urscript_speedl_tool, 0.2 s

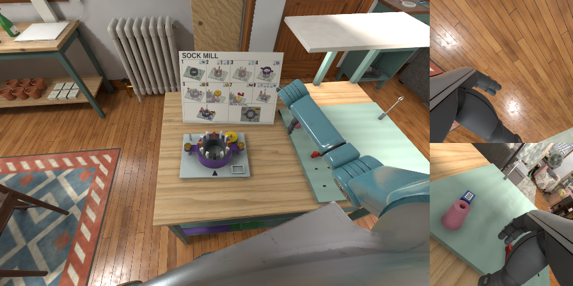R 334 550 458, 0 100 0, 100 0 8, 69, tips 16 4 124, 21 88 125, 4 89 125. L -248 786 -492, 15 25 -96, 18 -96 -22, 96, tips 15 12 123, 21 -106 124, 4 -106 125. Base. Head -21 54. Camera 1427, 0 81 59, 100 0 0

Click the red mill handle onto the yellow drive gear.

speedl(in_tool([-0.085, 0.146, 0.028, 0.04, 0.03, 1.17]), a=5) # right
rq_move(70) # right
set_thumb([0.000, 0.000, 0.000]) # right
set_index([0.000, 0.000, 0.000]) # right
set_middle([0.000, 0.000, 0.000]) # right
speedl(in_tool([0.000, 0.000, 0.000, 0.00, 0.00, 0.00]), a=5) # left
rq_move(0) # left
set_thumb([0.000, 0.000, 0.000]) # left
set_index([0.000, 0.000, 0.000]) # left
set_middle([0.000, 0.000, 0.000]) # left
set_base([0.000, 0.000, 0.00])
set_head([0.00, 0.00])
